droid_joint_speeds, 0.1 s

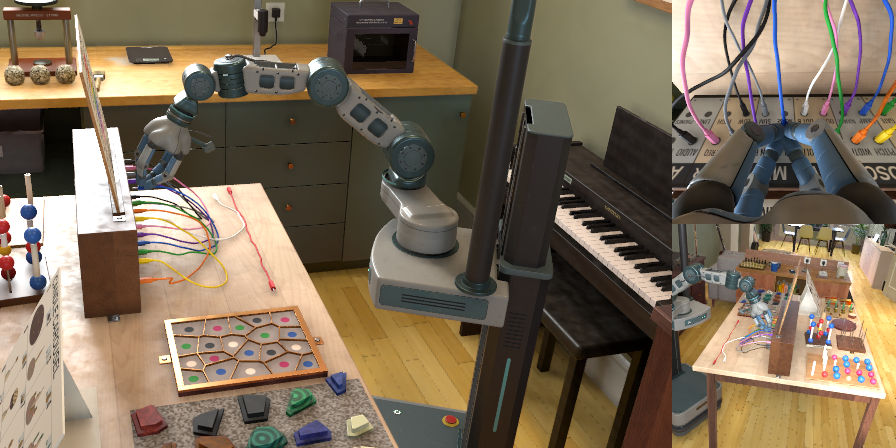R joints 64 -81 44 54 -7 53 -47, 717 61 143, 43 21 -88, 24 91 34, 0, tips 0 -10 160, 12 0 159, 0 8 158, -9 0 159. Torso joints 554. Base. Camera 37 1670 925, 12 -88 -45, -98 -17 7

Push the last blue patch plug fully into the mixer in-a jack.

[-0.03, 0.02, 0.01, -0.02, 0.00, 0.01, 0.00, 1.00, 0.000, -0.055, 0.045, 0.070, 0.000, 0.075, 0.000, 0.074, 0.074, -0.069, 0.000, 0.079, 0.000, 0.000, 0.000, 0.00]
